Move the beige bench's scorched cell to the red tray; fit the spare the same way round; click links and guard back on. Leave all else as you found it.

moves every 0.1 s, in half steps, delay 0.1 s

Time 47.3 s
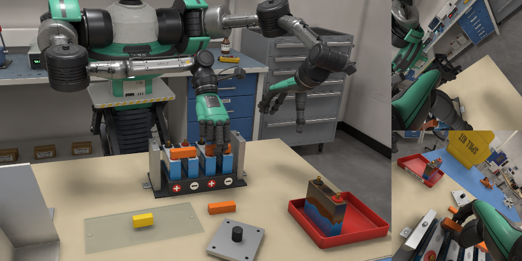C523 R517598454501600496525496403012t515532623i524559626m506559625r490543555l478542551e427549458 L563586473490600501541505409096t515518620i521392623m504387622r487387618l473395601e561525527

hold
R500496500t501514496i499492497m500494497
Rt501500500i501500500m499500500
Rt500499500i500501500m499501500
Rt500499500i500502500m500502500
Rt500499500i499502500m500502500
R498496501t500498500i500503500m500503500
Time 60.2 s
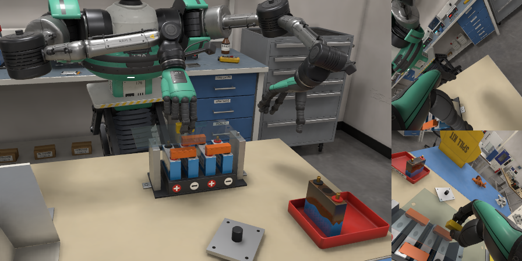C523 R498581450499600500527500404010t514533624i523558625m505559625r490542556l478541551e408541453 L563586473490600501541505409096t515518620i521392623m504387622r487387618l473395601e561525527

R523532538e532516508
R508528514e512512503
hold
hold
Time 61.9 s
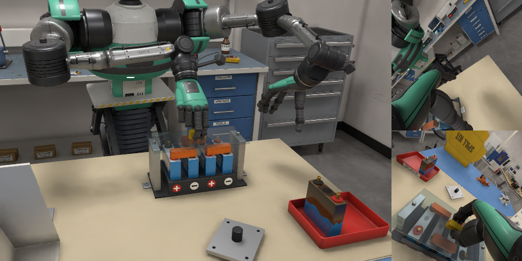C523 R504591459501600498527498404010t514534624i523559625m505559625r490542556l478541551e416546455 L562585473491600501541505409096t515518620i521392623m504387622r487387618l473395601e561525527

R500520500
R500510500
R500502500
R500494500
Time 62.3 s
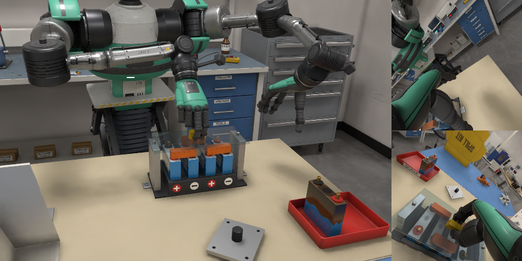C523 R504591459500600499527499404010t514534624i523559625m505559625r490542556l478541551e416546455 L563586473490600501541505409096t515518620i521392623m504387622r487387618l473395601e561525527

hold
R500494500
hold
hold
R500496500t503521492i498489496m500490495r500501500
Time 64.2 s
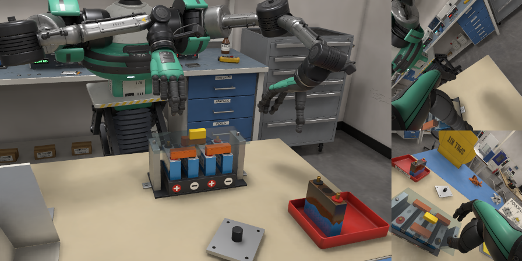C523 R488573460500600498527498404049t515515624i524579626m506579626r491540563l479539558e403534453 L563586473490600501541505409096t515518620i521392623m504387622r487387618l473395601e561525527

Rr500500502
R500500500r500500502
hold
hold
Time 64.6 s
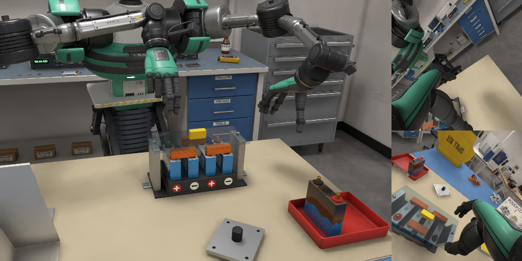C523 R486572460500600499527499404069t515505624i524589626m507589626r490540565l479539560e400533453 L563586473490600501541505409096t515518620i521392623m504387622r487387618l473395601e561525527

hold
hold
hold
hold
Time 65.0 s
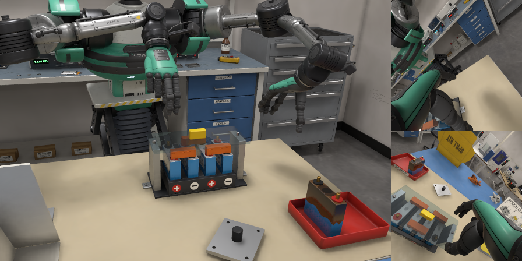C523 R486572460500600499527499404070t515504624i524589626m507589625r490540566l479539560e400533453 L563586473490600501541505409096t515518620i521392623m504387622r487387618l473395601e561525527

hold
hold
hold
hold
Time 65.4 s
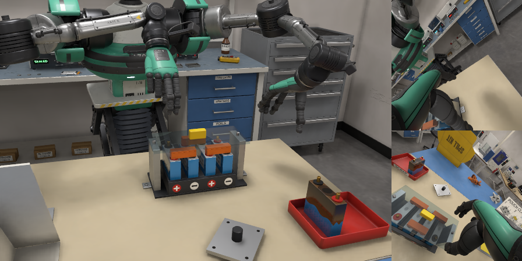C523 R486572460500600499527499404070t515504624i524589626m507589626r490540566l479539560e400533453 L563586473490600501541505409096t515518620i521392623m504387622r487387618l473395601e561525527

done
